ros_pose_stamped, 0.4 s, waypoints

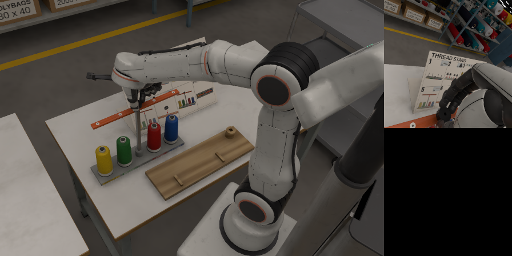R 570 -105 1059, 3 -3 -100, 48 -87 4, 22, tips 21 44 176, 34 87 178, 9 87 178, -14 57 92, -30 56 82. Base. Camera -15 523 1890, 34 -58 -74, -81 -58 8
pose: {position: {x: 0.5699, y: -0.1050, z: 1.0595}, orientation: {x: 0.968, y: 0.250, z: 0.009, w: 0.019}}
gripper: {position: 0.0221}
thumb: {thumb_x: 0.0209, thumb_y: 0.0437, thumb_z: 0.1763}
index: {index_x: 0.0337, index_y: 0.0870, index_z: 0.1782}
middle: {middle_x: 0.0090, middle_y: 0.0873, middle_z: 0.1775}
ring: {ring_x: -0.0137, ring_y: 0.0573, ring_z: 0.0917}
little: {little_x: -0.0302, little_y: 0.0557, little_z: 0.0823}
base: {forward: 0.0000, left: 0.0000, turn_left: 0.000}

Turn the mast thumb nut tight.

pose: {position: {x: 0.5698, y: -0.1055, z: 1.0601}, orientation: {x: 0.998, y: -0.055, z: -0.002, w: 0.021}}
gripper: {position: 0.0071}
thumb: {thumb_x: 0.0228, thumb_y: 0.0610, thumb_z: 0.1717}
index: {index_x: 0.0321, index_y: 0.0779, index_z: 0.1753}
middle: {middle_x: 0.0084, middle_y: 0.0808, middle_z: 0.1745}
ring: {ring_x: -0.0136, ring_y: 0.0570, ring_z: 0.0851}
little: {little_x: -0.0290, little_y: 0.0567, little_z: 0.0769}
base: {forward: 0.0003, left: -0.0011, turn_left: 0.000}
